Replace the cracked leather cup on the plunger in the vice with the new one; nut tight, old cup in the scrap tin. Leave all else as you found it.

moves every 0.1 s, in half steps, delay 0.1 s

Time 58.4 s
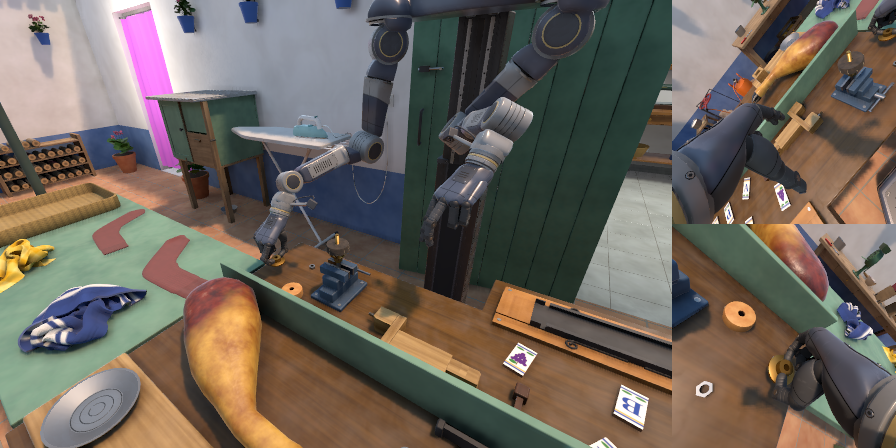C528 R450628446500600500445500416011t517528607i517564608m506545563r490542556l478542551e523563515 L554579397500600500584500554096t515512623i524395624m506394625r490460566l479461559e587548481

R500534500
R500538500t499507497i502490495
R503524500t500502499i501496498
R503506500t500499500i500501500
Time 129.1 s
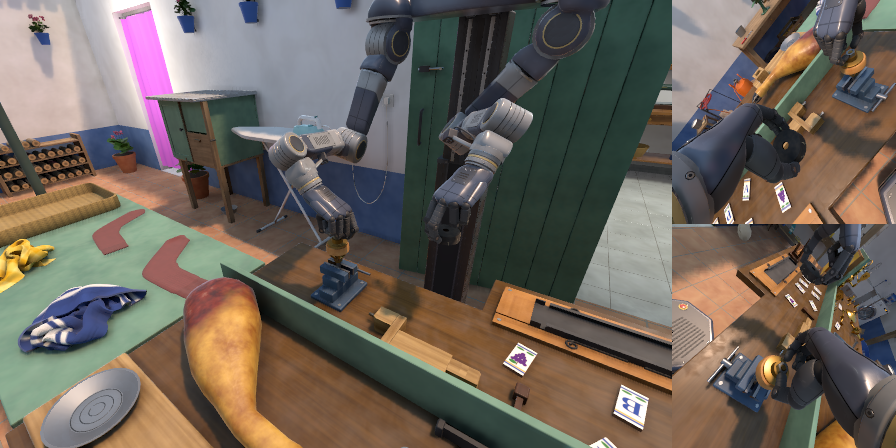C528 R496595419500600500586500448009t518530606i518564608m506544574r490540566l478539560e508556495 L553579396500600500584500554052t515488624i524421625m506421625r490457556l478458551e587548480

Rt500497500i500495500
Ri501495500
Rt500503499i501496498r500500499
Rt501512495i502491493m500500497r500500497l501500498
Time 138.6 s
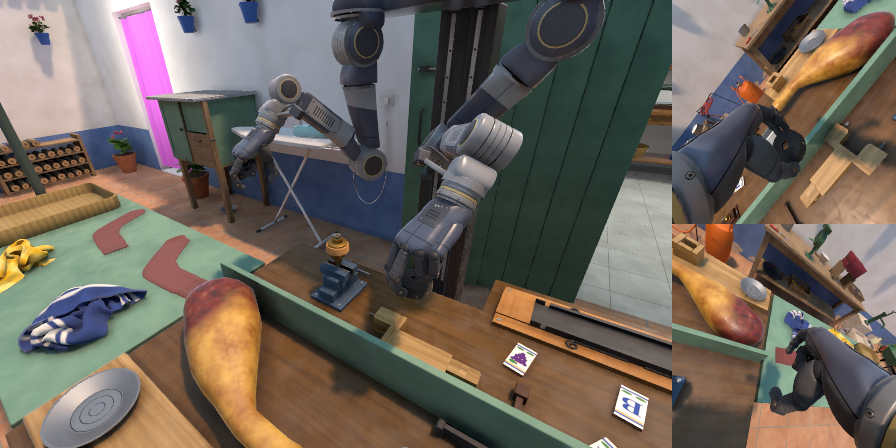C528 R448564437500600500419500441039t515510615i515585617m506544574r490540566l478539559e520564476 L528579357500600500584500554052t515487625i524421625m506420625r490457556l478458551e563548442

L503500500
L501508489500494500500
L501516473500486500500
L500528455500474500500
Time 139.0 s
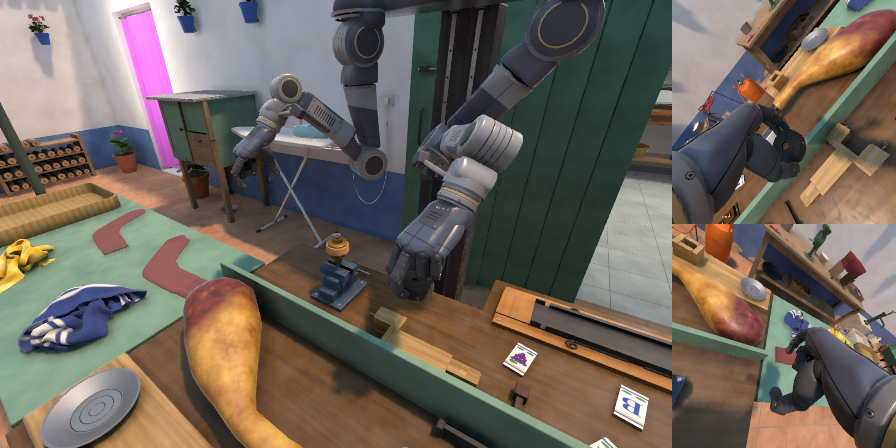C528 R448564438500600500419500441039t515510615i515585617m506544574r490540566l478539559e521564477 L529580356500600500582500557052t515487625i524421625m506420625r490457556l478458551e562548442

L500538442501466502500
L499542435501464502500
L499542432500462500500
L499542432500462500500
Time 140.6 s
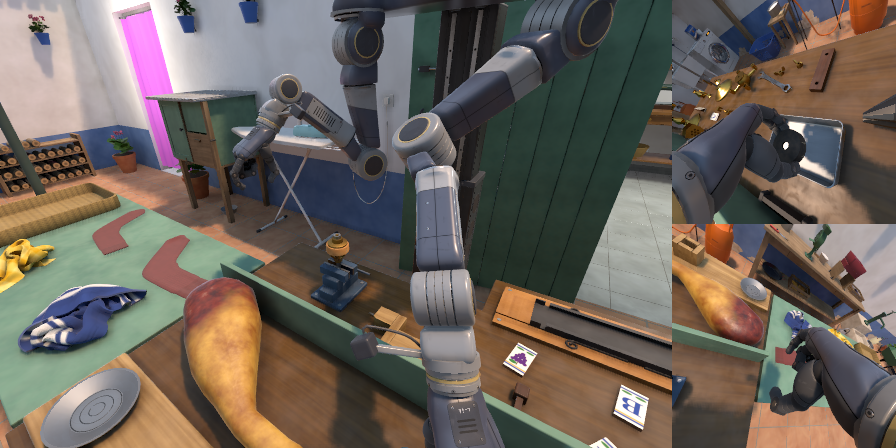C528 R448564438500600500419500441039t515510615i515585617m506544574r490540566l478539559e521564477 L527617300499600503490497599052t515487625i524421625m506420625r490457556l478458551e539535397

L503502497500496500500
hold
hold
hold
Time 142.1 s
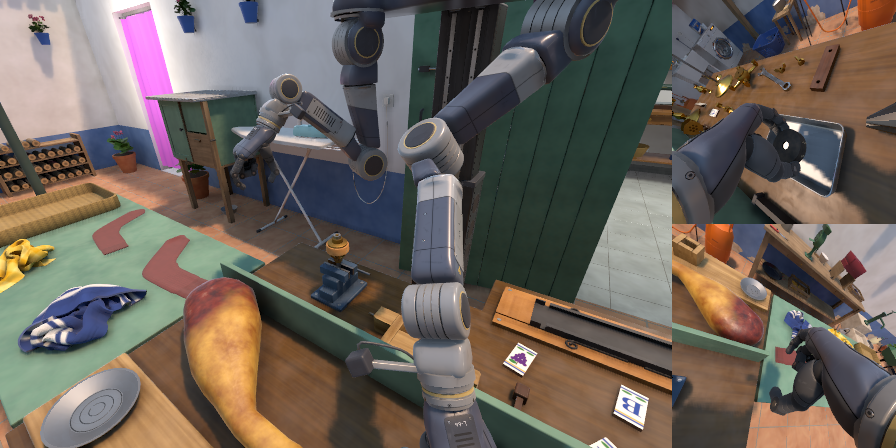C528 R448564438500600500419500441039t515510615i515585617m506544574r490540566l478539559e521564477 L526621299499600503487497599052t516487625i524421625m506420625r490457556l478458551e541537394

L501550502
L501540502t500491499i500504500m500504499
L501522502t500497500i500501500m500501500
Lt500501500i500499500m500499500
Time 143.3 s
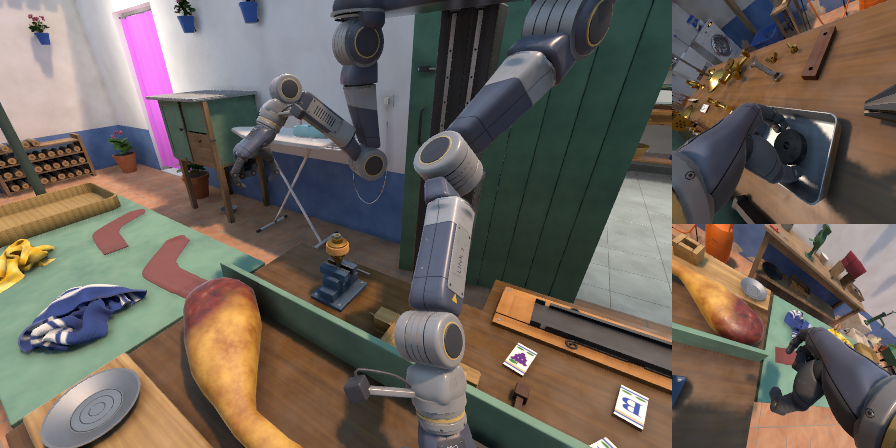C528 R448564438500600500419500441039t515510615i515585617m506544574r490540566l478539559e521564477 L526631299499600503486497599066t515494625i524413625m506413625r490459562l478460556e548541388

L501496502r500500502l500500502
L501488502r500500502
L501478502r500500502e482486507
L503460503l500500501
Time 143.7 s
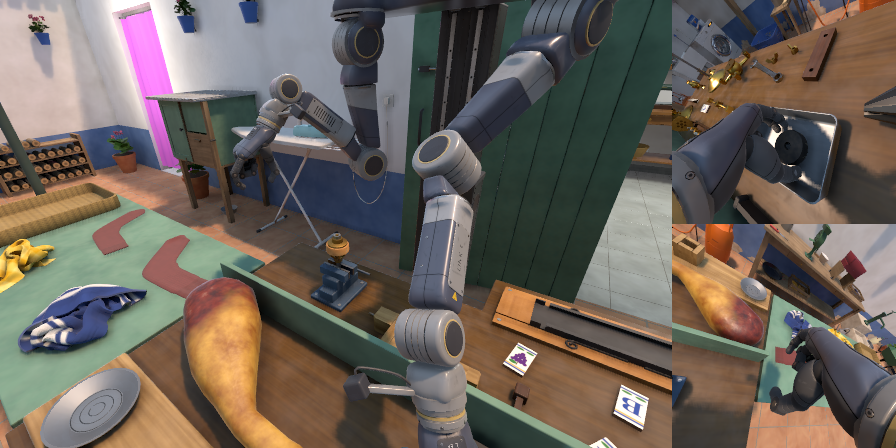C528 R448564438500600500419500441039t515510615i515585617m506544574r490540566l478539559e521564477 L526630299499600504486496599066t515494625i524413625m506413625r490459564l478460558e547541389

L501444504500502500500r500501501
L506434513500506500500r500501501
L512428526500512500500l501501501
L518420545500520500500
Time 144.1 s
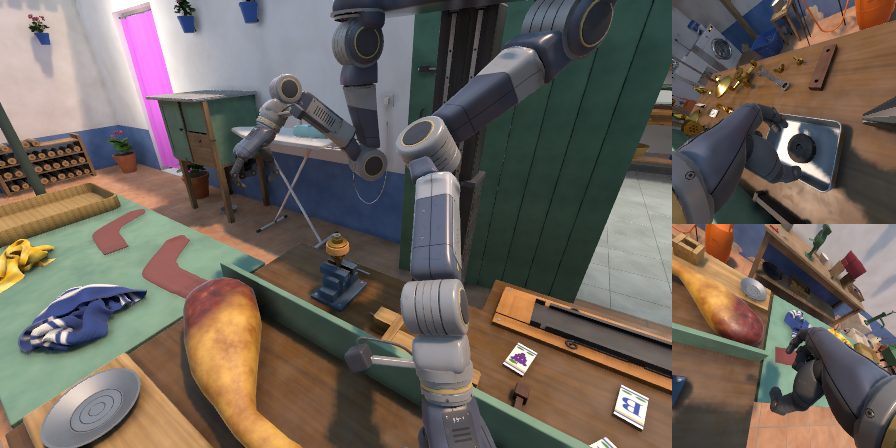C528 R448564438500600500419500441039t515510615i515585617m506544574r490540566l478539559e521565477 L526617301499600503489497599066t515494625i524413625m506413625r490460566l478460559e540536395

L523414560499526498500
L527412564497528500500e484478580
L527412564497528500500
L525412563499530498500
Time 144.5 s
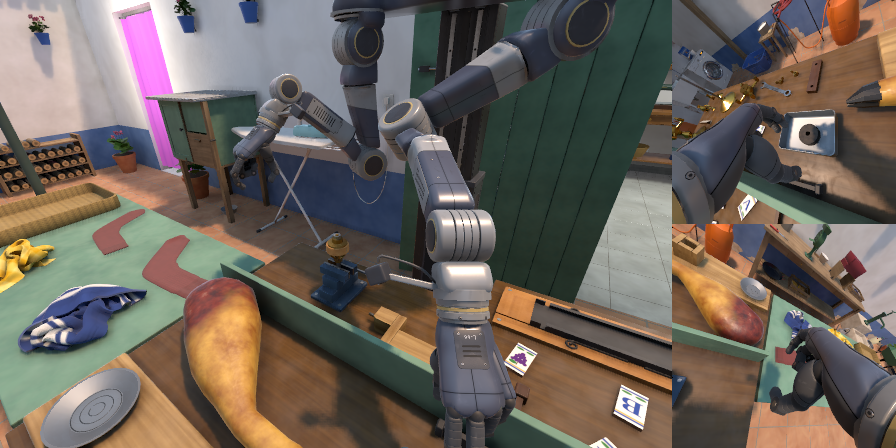C528 R448564438500600500419500441039t515510615i515585617m506544574r490540566l478539559e521564477 L531598314499600502508499600066t515494625i524413625m506413625r490460566l479461560e534530413

L524412561500530500500
L525412560500528500500
L524416558499526498500e507492542
L518436545500522500500e502490527
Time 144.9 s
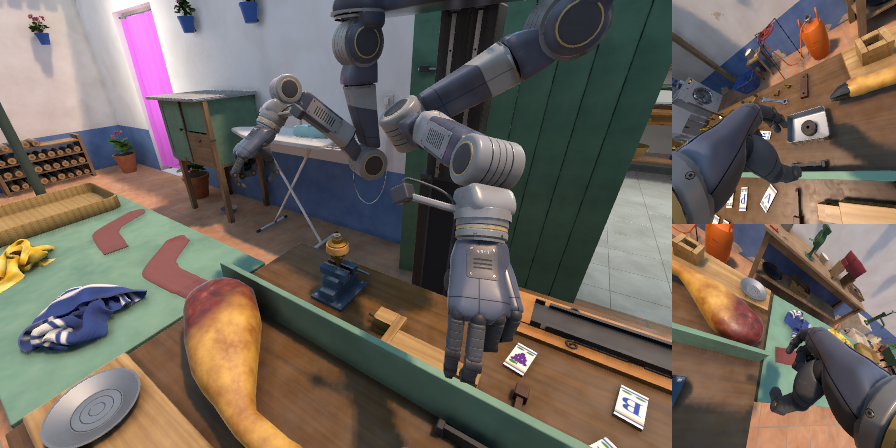C528 R448564438500600500419500441039t515510615i515585617m506544574r490540566l478539559e521564477 L535579328500600500529500596066t515494625i524413625m506413625r490460566l479461560e537530427

L512460529500514500500
L506480513502506499500
hold
L504500499
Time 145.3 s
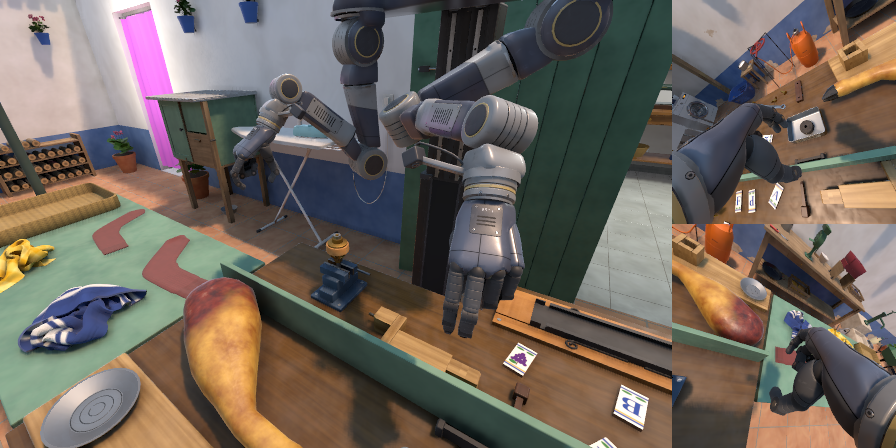C528 R448564438500600500419500441039t515510615i515585617m506544574r490540566l478539559e521564477 L537571333500600500537500593066t515494625i524413625m506413625r490460566l479461560e537529432

hold
hold
hold
hold
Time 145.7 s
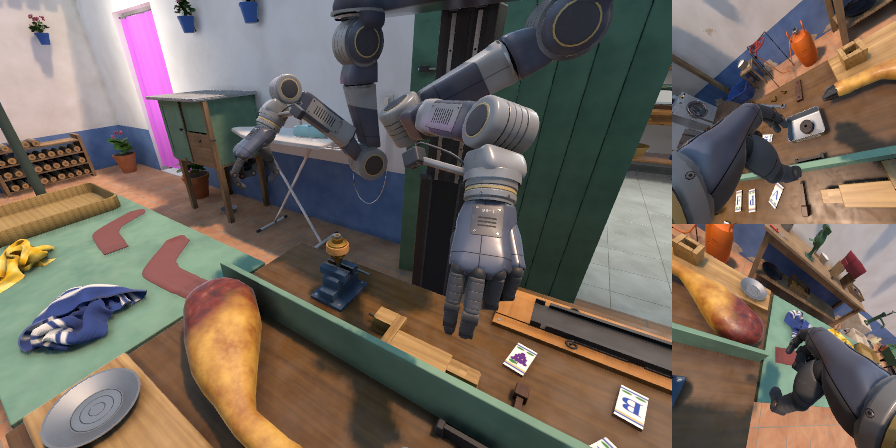C528 R448564438500600500419500441039t515510615i515585617m506544574r490540566l478539559e521564477 L537572333500600500537500593066t515494625i524413625m506413625r490460566l479461560e537529431

hold
hold
hold
hold
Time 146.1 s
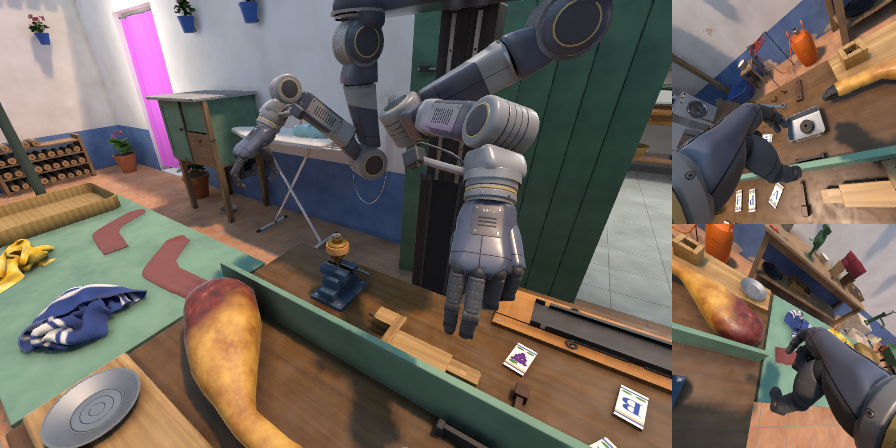C528 R448564438500600500419500441039t515510615i515585617m506544574r490540566l478539559e521564477 L537572333500600500537500593066t515494625i524413625m506413625r490460566l479461560e537529431

done
